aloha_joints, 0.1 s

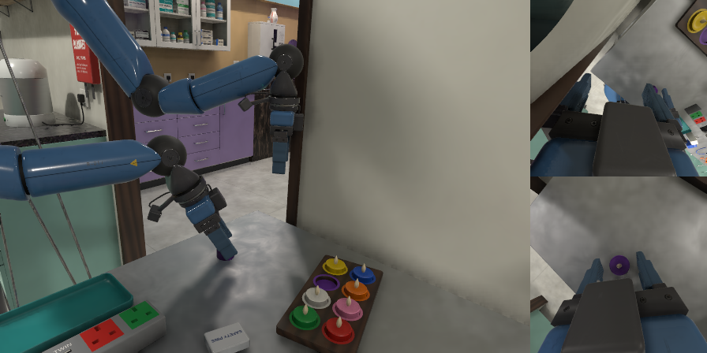R joints -35 6 86 -8 -64 16, 505 52 832, 47 18 -87, 36 -93 0, 62. L joints -1 30 82 0 -112 1, 600 206 972, 0 0 -100, 0 -100 0, 94. Torso joints 742. Camera 651 -564 1197, -11 94 -32, 99 12 4
[-0.019, 0.520, 1.438, 0.000, -1.959, 0.019, 1.00, -0.617, 0.105, 1.509, -0.138, -1.109, 0.279, 0.66, 0.742]

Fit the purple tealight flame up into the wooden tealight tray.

[-0.019, 0.520, 1.438, 0.000, -1.959, 0.019, 1.00, -0.617, 0.106, 1.495, -0.139, -1.095, 0.281, 0.66, 0.742]
